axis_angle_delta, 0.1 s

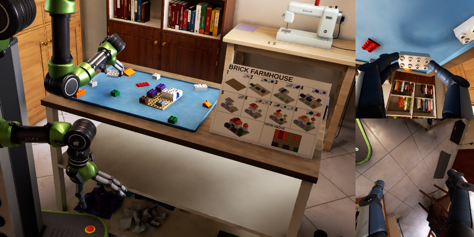R 307 -227 1, 52 -2 -86, 86 -3 52, 126, tips 0 -75 146, 12 74 147, -12 74 147. L 166 615 73, 13 53 -84, -99 16 -5, 57, tips 0 36 144, 12 -38 147, -12 -38 146. Base. Camera 540 -1130 817, -2 87 -49, 100 6 7

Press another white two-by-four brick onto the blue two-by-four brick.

right position: 0.0 0.0 0.0; index: 0.0 0.0 0.0; middle: 0.0 0.0 0.0
left position: 4.9 -1.4 1.1; rotation: 0.19 -0.76 0.62 29.9; gripper: 4.2; thumb: 0.0 -3.0 -0.9; index: 0.0 2.8 -0.7; middle: 0.0 2.6 -0.6
base: 0.0 0.0 0.0
